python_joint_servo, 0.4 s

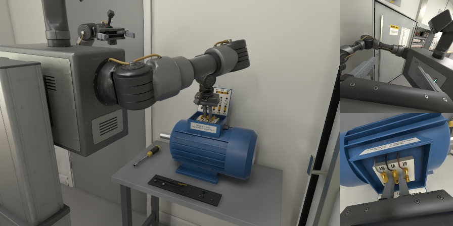R joints 101 27 -110 83 -66 -4 141, 664 -239 299, 31 -1 -95, -8 100 -4, 13. L joints 72 29 -24 116 -58 44 -89, 370 61 673, -46 -89 -7, -88 46 -6, 110. Torso joints 778. Base. Camera -394 -632 701, 81 47 -33, 51 -86 2
right.servo_j([1.762, 0.463, -1.924, 1.442, -1.155, -0.067, 2.466])
right.gripper.move(0.013)
left.servo_j([1.259, 0.507, -0.416, 2.018, -1.010, 0.773, -1.548])
left.gripper.move(0.110)
torso.move(0.778)
base.move(0.000, 0.000, 0.000)

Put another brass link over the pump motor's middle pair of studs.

right.servo_j([1.759, 0.462, -1.923, 1.443, -1.153, -0.072, 2.468])
right.gripper.move(0.028)
left.servo_j([1.259, 0.507, -0.416, 2.017, -1.011, 0.773, -1.548])
